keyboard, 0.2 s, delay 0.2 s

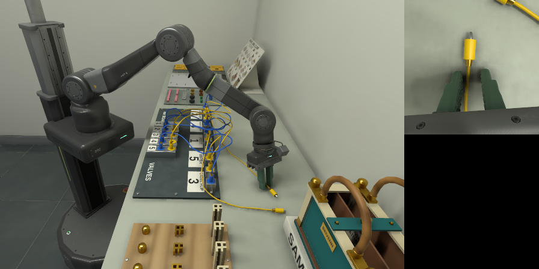R 236 560 597, 16 95 -27, -86 0 -52, 23. Camera 570, 2 53 85, 100 -4 0

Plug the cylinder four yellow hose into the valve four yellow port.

> a1 r2 s1 k6 l3
